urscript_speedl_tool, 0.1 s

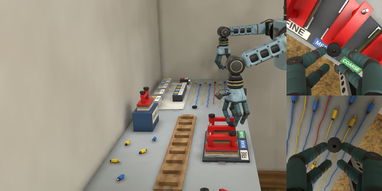R 482 463 2511, 0 100 0, 98 0 21, 22, tips 19 -19 131, 19 20 131, -19 13 129, -19 -13 130. L 331 493 1506, 0 100 0, -43 0 90, 25, tips 19 20 131, 19 -22 131, -19 -17 131, -19 16 131. Base. Camera 596, -2 24 97, 100 6 0

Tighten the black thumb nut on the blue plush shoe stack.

speedl(in_tool([0.000, 0.000, 0.000, 0.00, 0.00, 0.00]), a=5) # right
rq_move(241) # right
set_thumb([0.000, 0.000, 0.000]) # right
set_index([0.000, 0.000, 0.000]) # right
set_middle([0.000, 0.000, 0.000]) # right
set_ring([0.000, 0.000, 0.000]) # right
speedl(in_tool([0.000, 0.000, 0.000, 0.00, 0.00, 0.00]), a=5) # left
rq_move(202) # left
set_thumb([0.001, -0.034, -0.009]) # left
set_index([0.000, 0.044, -0.013]) # left
set_middle([0.000, 0.026, -0.010]) # left
set_ring([0.000, -0.025, -0.016]) # left
set_base([0.000, 0.000, 0.00])
